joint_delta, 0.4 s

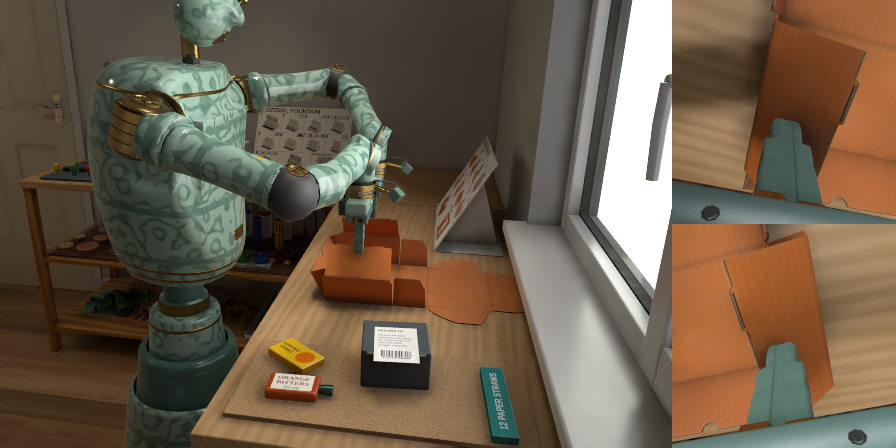R joints 78 15 -83 96 111 -115 118, 438 -17 139, 1 0 -100, 0 -100 0, 0. L joints 106 43 -118 110 112 -79 89, 441 204 137, 0 0 -100, 1 -100 0, 0. Torso joints 350. Base. Camera 591 -1223 610, -16 93 -32, 99 17 1

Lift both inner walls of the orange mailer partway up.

R452629569594480538426500 L491627524500523520358500 B500500500
